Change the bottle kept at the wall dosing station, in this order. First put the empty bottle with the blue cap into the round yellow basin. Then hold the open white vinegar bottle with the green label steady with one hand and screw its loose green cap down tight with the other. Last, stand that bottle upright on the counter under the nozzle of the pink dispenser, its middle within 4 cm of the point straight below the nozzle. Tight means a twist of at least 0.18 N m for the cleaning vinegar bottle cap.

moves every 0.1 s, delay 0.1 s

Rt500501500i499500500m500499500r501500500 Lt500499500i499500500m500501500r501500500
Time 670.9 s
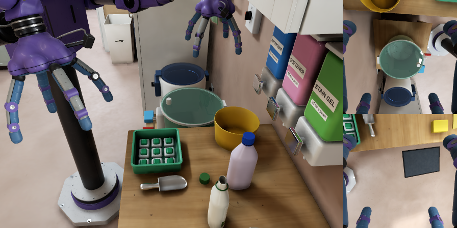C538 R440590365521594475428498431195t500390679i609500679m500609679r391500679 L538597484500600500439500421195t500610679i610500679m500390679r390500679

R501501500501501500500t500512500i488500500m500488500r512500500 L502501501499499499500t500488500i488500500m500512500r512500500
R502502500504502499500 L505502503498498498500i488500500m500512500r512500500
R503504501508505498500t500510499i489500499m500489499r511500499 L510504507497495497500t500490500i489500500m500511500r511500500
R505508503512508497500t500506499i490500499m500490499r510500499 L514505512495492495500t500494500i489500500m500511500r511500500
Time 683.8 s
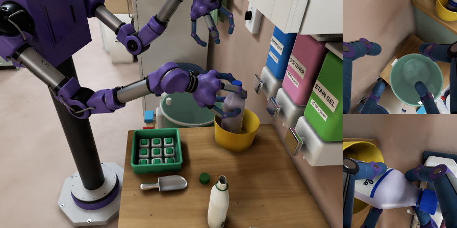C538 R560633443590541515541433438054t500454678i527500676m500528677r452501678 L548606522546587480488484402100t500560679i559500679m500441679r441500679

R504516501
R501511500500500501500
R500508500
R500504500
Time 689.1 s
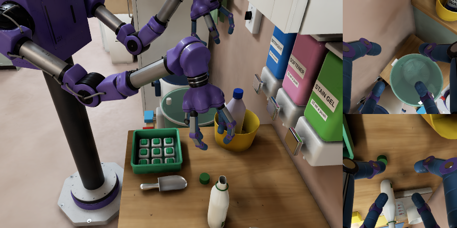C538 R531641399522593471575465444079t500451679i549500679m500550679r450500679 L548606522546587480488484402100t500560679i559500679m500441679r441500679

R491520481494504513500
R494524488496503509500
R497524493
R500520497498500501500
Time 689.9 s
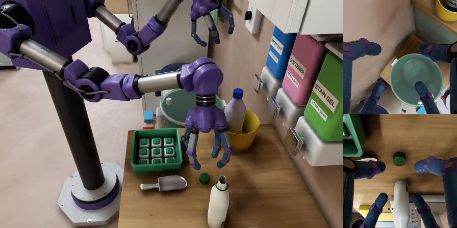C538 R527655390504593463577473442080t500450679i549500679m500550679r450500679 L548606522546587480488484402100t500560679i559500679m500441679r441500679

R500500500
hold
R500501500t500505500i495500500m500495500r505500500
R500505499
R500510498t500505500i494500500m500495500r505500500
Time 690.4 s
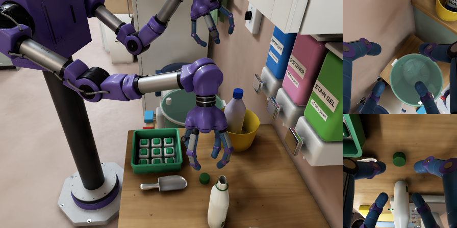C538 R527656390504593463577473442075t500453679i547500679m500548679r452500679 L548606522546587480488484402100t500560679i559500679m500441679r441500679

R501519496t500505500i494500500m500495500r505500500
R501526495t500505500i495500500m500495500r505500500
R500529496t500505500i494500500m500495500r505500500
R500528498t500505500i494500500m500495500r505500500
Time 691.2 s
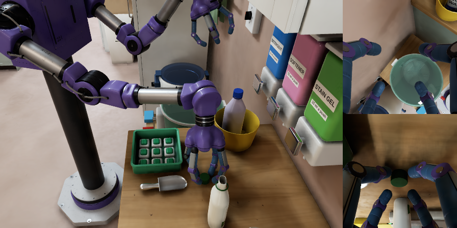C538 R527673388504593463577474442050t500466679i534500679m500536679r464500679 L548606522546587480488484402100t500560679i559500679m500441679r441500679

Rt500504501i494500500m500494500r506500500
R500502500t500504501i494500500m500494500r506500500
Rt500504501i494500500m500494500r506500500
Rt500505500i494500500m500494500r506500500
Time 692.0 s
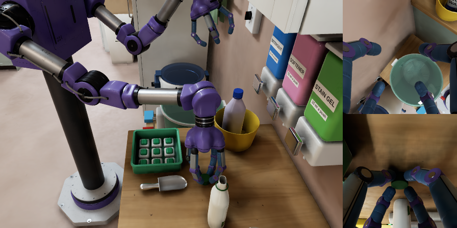C538 R528674388504593463577473442031t500475679i524500680m499526680r474500680 L548606522546587480488484402100t500560679i559500679m500441679r441500679

Rt500511495i484500491m501484492r516500492
Rt500510495
hold
Rm500486493r515499493
hold
R500497500
R500493501
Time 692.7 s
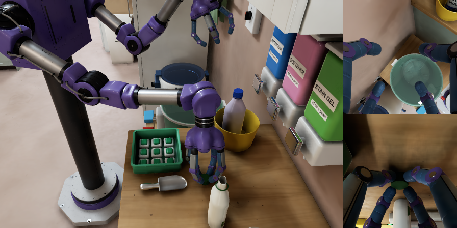C538 R528674388504593463577473442028t500476679i523500679m500524678r475501678 L548606522546587480488484402100t500560679i559500679m500441679r441500679

R501484501
R501477500
R502469496501497500500
R504463492501493501500
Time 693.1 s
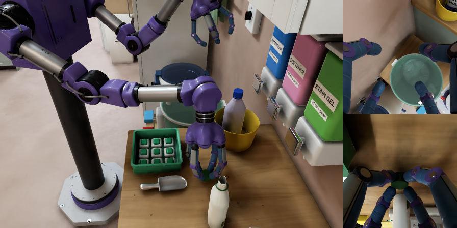C538 R528668388504593463577473442028t500476679i523500679m499524678r475500679 L548606522546587480488484402100t500560679i559500679m500441679r441500679

R506458486501488502500
R507457481502483502500
R508454475503478502500
R508453471503475502500
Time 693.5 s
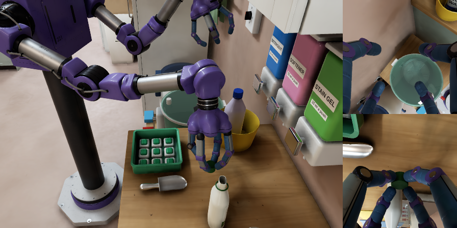C538 R530651383508593465586476456028t500476679i523500679m499524678r475500679 L548606522546587480488484402100t500560679i559500679m500441679r441500679

R508453469503473501500
R506456468503473499500
R503463465501474498500
R499472463500476497500i485499492m501486493
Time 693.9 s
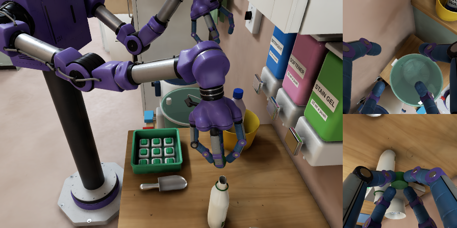C538 R534632371518595475597479490028t500476679i523500679m499524678r475500679 L548606522546587480488484402100t500560679i559500679m500441679r441500679

R496483465499480498500
R494491469499485498500
R495497479499491498500
R495500486499495499500
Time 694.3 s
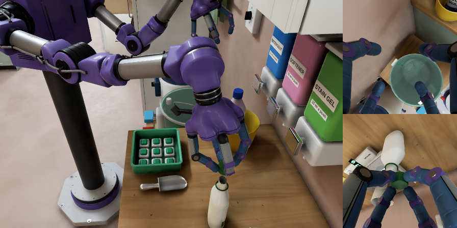C538 R533623357527594482595476520028t500476679i523500679m500524678r475500679 L548606522546587480488484402100t500560679i559500679m500441679r441500679

R498502493
hold
hold
hold
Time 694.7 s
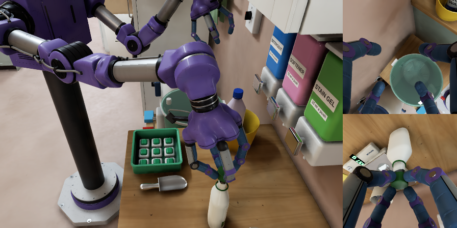C538 R532624353529594482594476524028t500476679i523500679m500524678r475500679 L548606522546587480488484402100t500560679i559500679m500441679r441500679

R500501500
R500502500
R500504499
R500505499
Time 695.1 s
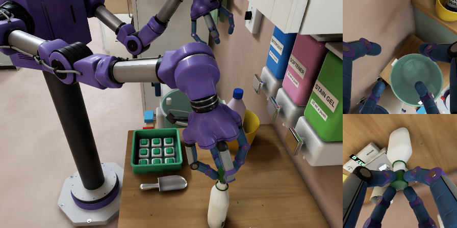C538 R532624353529594482594476524028t500476679i523500679m500524678r475500679 L548606522546587480488484402100t500560679i559500679m500441679r441500679

R500504499
R500503500
hold
hold
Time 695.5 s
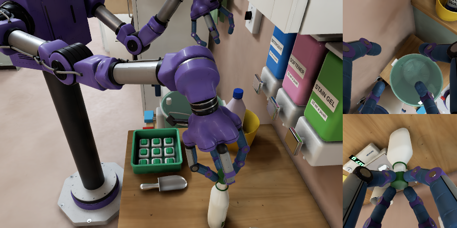C538 R532626353529594482594476524028t500476679i523500679m500524678r475500679 L548606522546587480488484402100t500560679i559500679m500441679r441500679

hold
R500501499
R500502499
R500503500
R500505500
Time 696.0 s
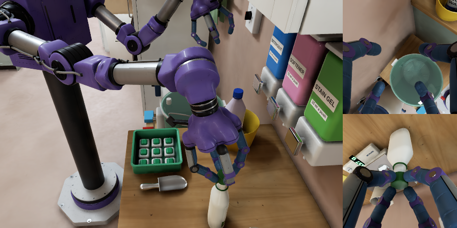C538 R532626352529594482594476524028t500476679i523500679m500524678r475500679 L548606522546587480488484402100t500560679i559500679m500441679r441500679

R500505500
R500503500
R500501500
hold
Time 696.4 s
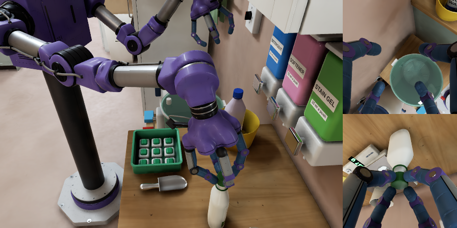C538 R532628352529594482594476524028t500476679i523500679m500524678r475500679 L548606522546587480488484402100t500560679i559500679m500441679r441500679

Rt500510495i484498492m501487494r515498493
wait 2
R500501500
R500503500
R500505500
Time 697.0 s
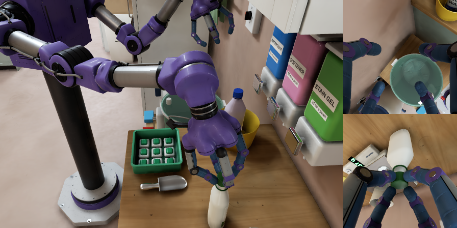C538 R532628352529594482594476524028t500476679i523500679m500524678r475500679 L548606522546587480488484402100t500560679i559500679m500441679r441500679

R500506500
R500506500
R500504500
R500502500
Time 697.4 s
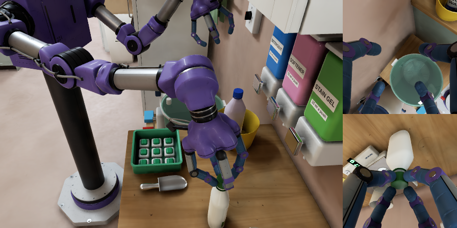C538 R532631352529594482594476524028t500476679i523500679m500524678r475500679 L548606522546587480488484402100t500560679i559500679m500441679r441500679

hold
hold
hold
R499501500
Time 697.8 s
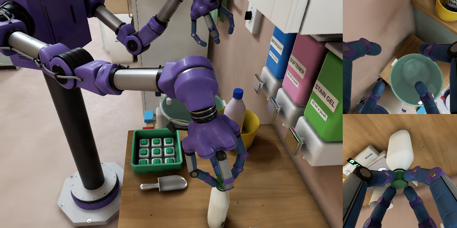C538 R532631352529594482594475524028t500476679i523499679m500524678r476500679 L548606522546587480488484402100t500560679i559500679m500441679r441500679

R499502500
hold
hold
R500501500t500506497i492500496m500494497r507499496
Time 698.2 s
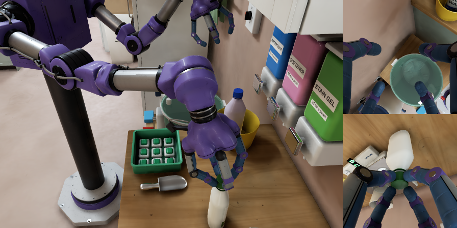C538 R532631353529594482594475524028t500476679i523499679m500524678r476500679 L548606522546587480488484402100t500560679i559500679m500441679r441500679

Rt500501500i499500500m500499500r501500500
Rt500498500i502500500m500502500r498500500
Rt500496500i504500500m500504500r496500500
Rt500490499i511500499m500511500r490500500
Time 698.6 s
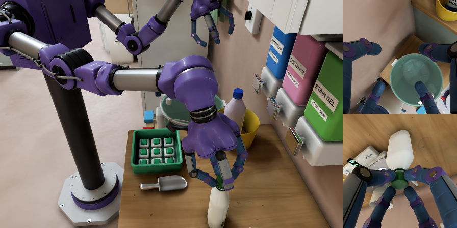C538 R532631353529594482594475524032t500474679i525499680m500526679r474500679 L548606522546587480488484402100t500560679i559500679m500441679r441500679

R500500500t500477500i525500499m500525500r476500500
Rt500472500i532500499m500532500r469500500
Rt500468500i536500500m500536500r464500500
R500497500t500471500i530500500m500529500r470500500
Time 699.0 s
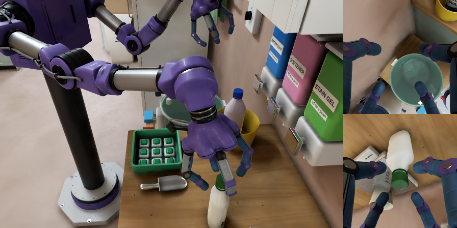C538 R532631353529594482594476524085t500448679i552499679m500553679r448500679 L548606522546587480488484402100t500560679i559500679m500441679r441500679

R499494501
R499488501499501500500
R499484502499503499500
R500482504499508498500
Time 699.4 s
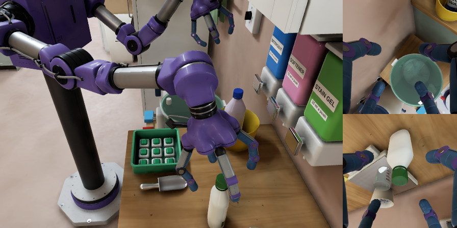C538 R531627353529594481594476523132t500424679i576499679m500575679r424500679 L548606522546587480488484402100t500560679i559500679m500441679r441500679

R501485505499514496500
R502491507498521494500
R503498509496525492500
R504503511495527489500
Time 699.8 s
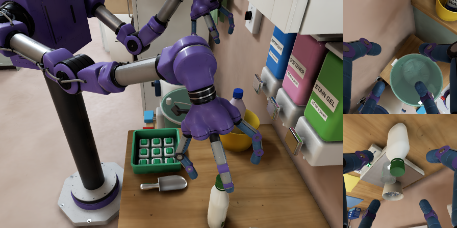C538 R532622355530591471595469501132t500424679i576499679m500576679r424500679 L548606522546587480488484402100t500560679i559500679m500441679r441500679

R503506511495528488500
R502508511496528486500
R502508511495527484500
R501510511495525483500
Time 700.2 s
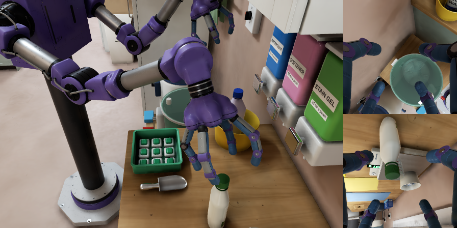C538 R533624359531583453580451466132t500424679i576499679m500576679r424500679 L548606522546587480488484402100t500560679i559500679m500441679r441500679

R501510511495524482500
R500511510494524481500
R499512511494523479500
R498513511495522478500
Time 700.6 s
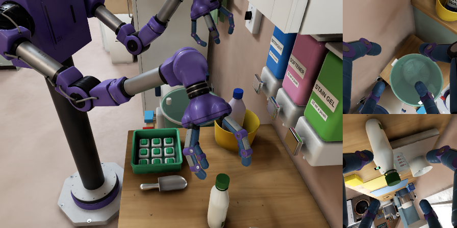C538 R533628363532570436548429447132t500424679i576499679m500576679r424500679 L548606522546587480488484402100t500560679i559500679m500441679r441500679

R496514510495521478500
R495516510494520477500
R495519510494519476500
R494521509495518475500
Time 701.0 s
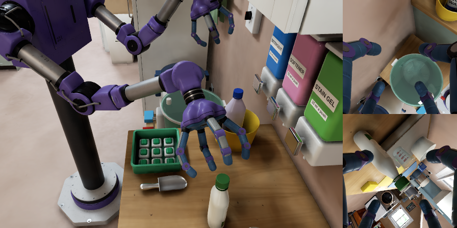C538 R531633366531554422504417445132t500424679i576499679m500576679r424500679 L548606522546587480488484402100t500560679i559500679m500441679r441500679

R494524509495517475500
R494527510495516475500
R495529509495514475500
R497528509495511478500
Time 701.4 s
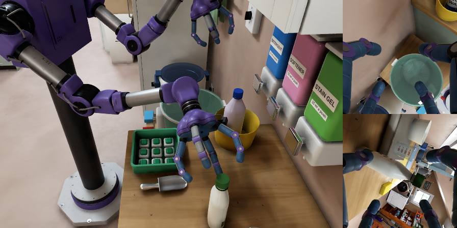C538 R529643370527538411460421454132t500424679i576499679m500576679r424500679 L548606522546587480488484402100t500560679i559500679m500441679r441500679

R498524507496509482500
R499517506497506488500
R499511503498503493500
R499506501499501496500
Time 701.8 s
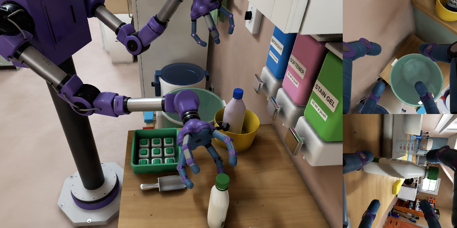C538 R528651373524527407438431464132t500424679i576499679m500576679r424500679 L548606522546587480488484402100t500560679i559500679m500441679r441500679

hold
hold
R500500500
Rt500503500i496501500m500496500r504500500
R501501498t500505500i495501500m500495500r505500500
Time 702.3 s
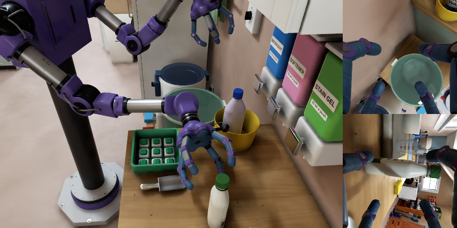C538 R528652373525526407436432465132t500424679i576500679m500576679r424500679 L548606522546587480488484402100t500560679i559500679m500441679r441500679

R501502494i495500500m500495500
R503504488t500504500i495500500m500495500r505500500
R504506483t500505500i495500500m500495500r505500500
R505508478t500505500i495500500m500495500r505500500
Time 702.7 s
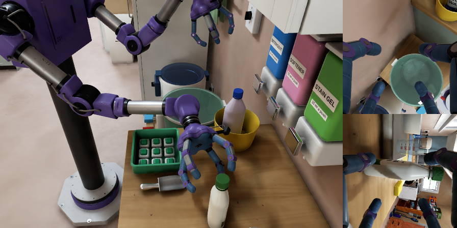C538 R529653369524526406436432465121t500429679i570500679m500570679r430500679 L548606522546587480488484402100t500560679i559500679m500441679r441500679

R506509475t500505500i495500500m500495500r505500500
R506508474t500505500i495500500m500495500r505500500
R506506476t500505500i495500500m500495500r505500500
R504505480t500505500i495500500m500495500r505500500
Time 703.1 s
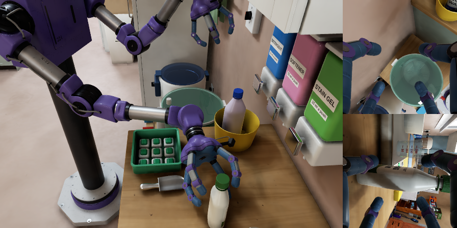C538 R531657359524525406436432465108t500436679i564500679m500564679r435500679 L548606522546587480488484402100t500560679i559500679m500441679r441500679

R503504485t500505500i495500500m500495500r505500500
R502502490t500505500i495500500m500495500r505500500
R502501494t500506500i495500500m500495500r505500500
Rt500506500i495500500m500495500r505500500
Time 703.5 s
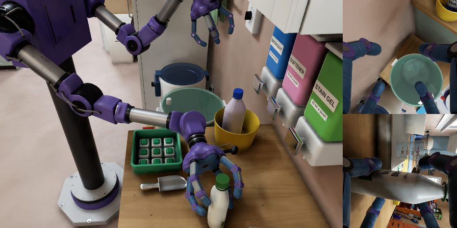C538 R532658353524526406436432465096t500442679i559500679m500558679r441500679 L548606522546587480488484402100t500560679i559500679m500441679r441500679

R501500499t500506500i495500500m500495500r505500500
Rt500506500i495500500m500495500r505500500
R500500500t500506500i495500500m500495500r505500500
Rt500506500i495500500m500495500r505500500
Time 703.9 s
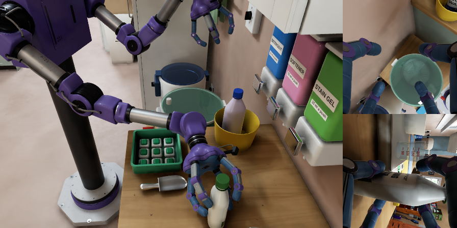C538 R533658352525526407436432465082t500450679i553500679m500552679r447500679 L548606522546587480488484402100t500560679i559500679m500441679r441500679

Rt500506500i495500500m500495500r505500500
Rt500501500i495500500m500495500r505500500
Ri495500500m500501500r505500500
Ri495500500r500499499
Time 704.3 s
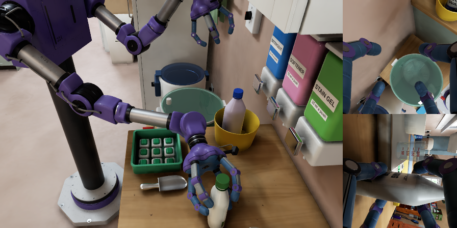C538 R532658352525526407436432464076t500454680i547500679m500549679r452501679 L548606522546587480488484402100t500560679i559500679m500441679r441500679

Ri495500500
Ri495500500
Ri495500500
Ri495500500r499500501
